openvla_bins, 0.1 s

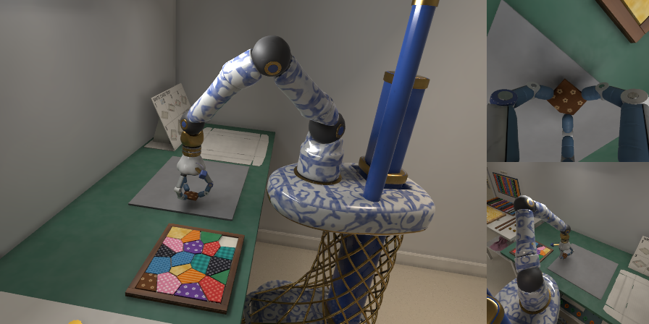R -176 111 1095, -8 92 38, -100 -7 -5, 47, tips 0 -32 135, 27 15 133, -28 16 133. Base. Camera 594, 9 -91 -40

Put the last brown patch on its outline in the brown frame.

140 137 113 131 94 114 59 128 128 128 128 128 128 128 128 128 128 128 128
